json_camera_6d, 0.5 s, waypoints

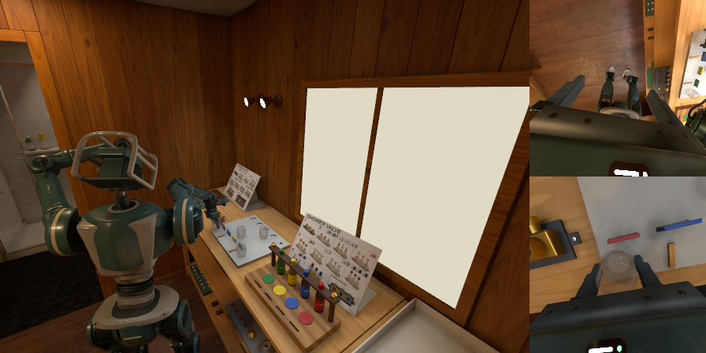R -321 318 1579, 15 89 43, 53 30 -79, 57. L -694 42 1228, 0 94 34, 99 -6 15, 110. Base. Camera 893, 0 -94 -34
{"right": {"position": [-0.321, 0.318, 1.579], "rotation": [0.833, -0.348, 0.430, 0.532, 0.296, -0.793], "gripper": 0.057}, "left": {"position": [-0.694, 0.042, 1.228], "rotation": [-0.158, -0.337, 0.928, 0.987, -0.056, 0.148], "gripper": 0.110}, "base": [0.000, 0.000, 0.000]}

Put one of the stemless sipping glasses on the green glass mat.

{"right": {"position": [-0.322, 0.287, 1.568], "rotation": [0.832, -0.344, 0.436, 0.535, 0.286, -0.795], "gripper": 0.050}, "left": {"position": [-0.694, 0.042, 1.229], "rotation": [-0.158, -0.338, 0.928, 0.987, -0.056, 0.148], "gripper": 0.110}, "base": [0.000, 0.000, 0.000]}
